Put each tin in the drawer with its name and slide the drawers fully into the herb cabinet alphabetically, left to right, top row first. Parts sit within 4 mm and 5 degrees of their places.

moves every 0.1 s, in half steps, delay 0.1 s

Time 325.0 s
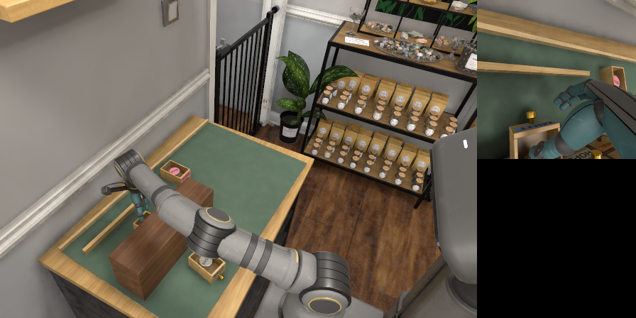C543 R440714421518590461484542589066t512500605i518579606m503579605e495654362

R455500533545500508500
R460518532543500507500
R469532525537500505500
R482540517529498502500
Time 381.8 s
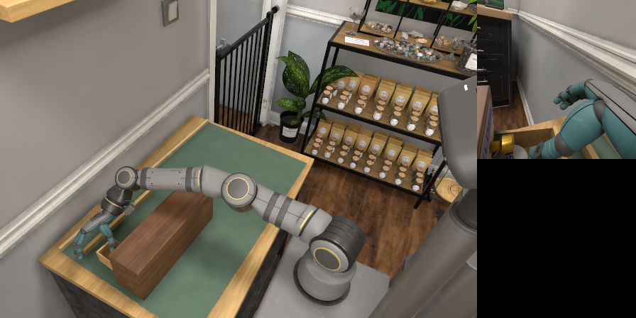C543 R418713383512580441405493471068t513499604i518580605m504580605e511669402

R516506498466512478500
R516506498473510483500
R511506498481506485500
R508502498488504492500
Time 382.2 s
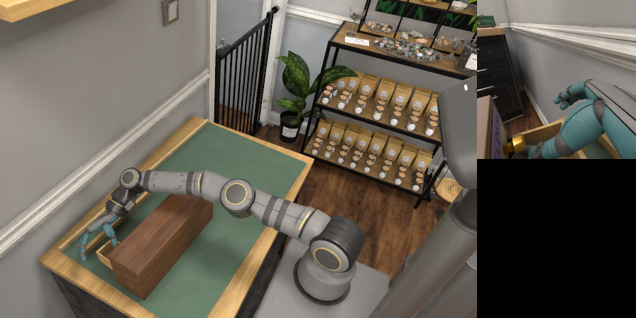C543 R420714382517566426402500478068t513499604i518580605m504580605e512673403

hold
hold
hold
hold
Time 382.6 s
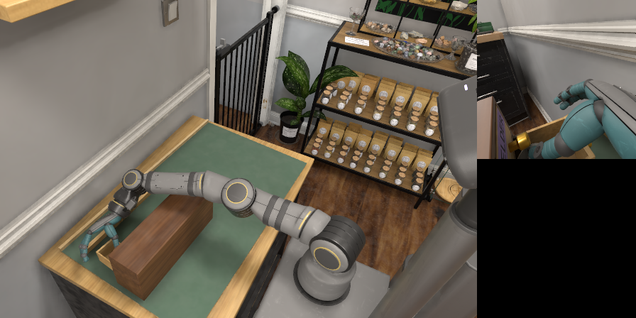C543 R421714382517562424402502479068t513499604i518580605m504580605e512673403

R496492502505498503500
R492486505512494508500
R490482505519490515500
R491480503525486521500
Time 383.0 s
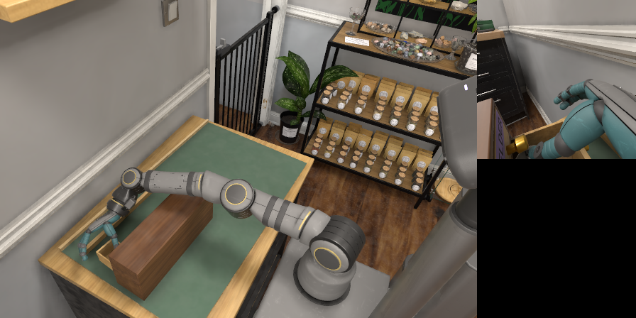C543 R420712383517567428403499476068t513499604i518580605m504580605e511672401

R492480505529482526500
R494480506531480530500
R494482506529478533500
R496482507526476533500
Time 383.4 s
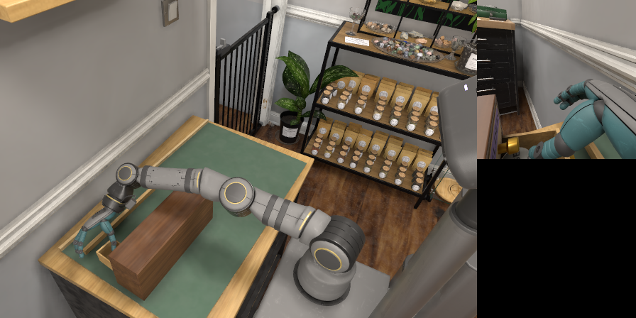C543 R419710384513579441406490466068t513499604i518580605m504580605e511669401

R500484507525474531500
R506486509528472527500
R512488510528472527500
R514490511528470527500e516482523
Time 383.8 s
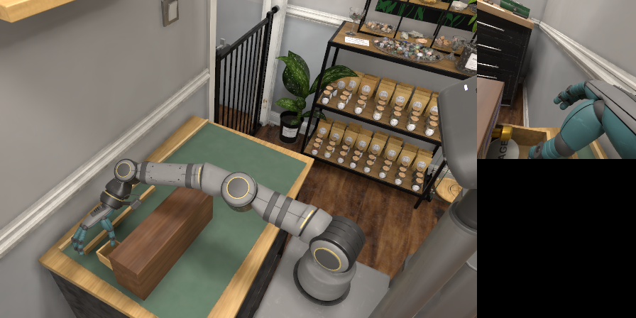C543 R419708386505591458417480447068t513499604i518580605m504580605e512665403

R515492510526470526500
R515496510527470525500
R520502510526470522500
R521510509526470519500
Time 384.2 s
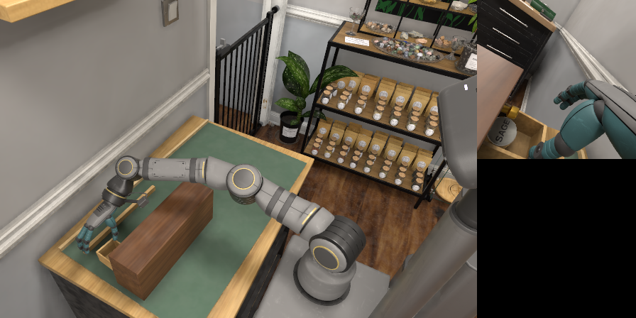C543 R421707388496596474432478430068t513499604i518580605m504580605e515662407

R519520508519474515500
R514528504513480509500
R509534504507488504500
R506536502
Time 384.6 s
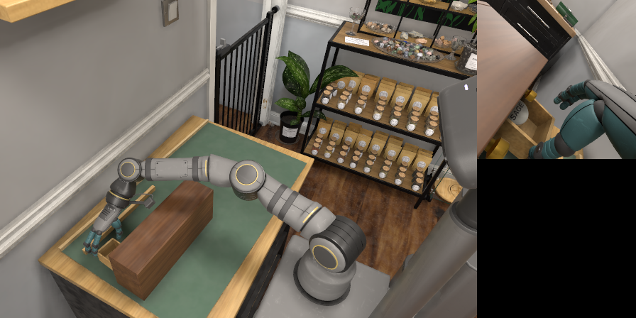C543 R423712389493598482443481420068t513499604i518580605m504580605e516662408

R503532499
R501526498
hold
hold
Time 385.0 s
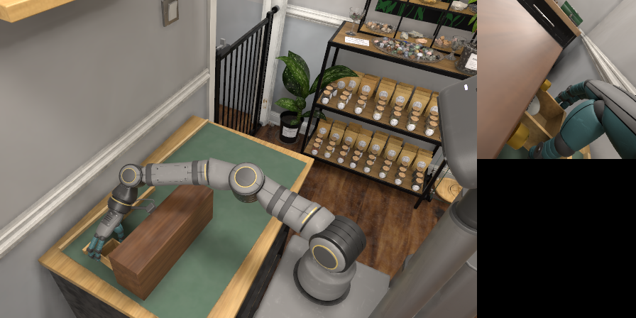C543 R424716389493598483444482419068t513499604i518580605m504580605e516664408

R502500501
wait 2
Rt500503500i500498500m500497500
Rt500506500i500496500m500495500
Ri500496500m500495500
Rt500505500i500496500m500495500
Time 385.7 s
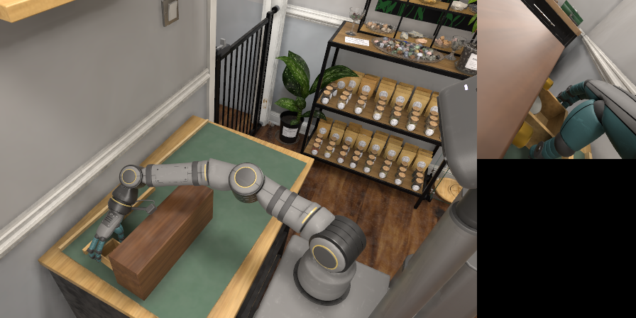C543 R424717389493598483444482419064t513502604i518578605m504578605e516664408

Rt500505500i500496500m500495500
Rt500501500i500496500m500495500
Ri499500500m499500500
Rt500510500i500495500m500498500
Rt501520499i500490500m500495500
Rt501526497i500485499m500492499
R500498500500498500500t501524497m500491499
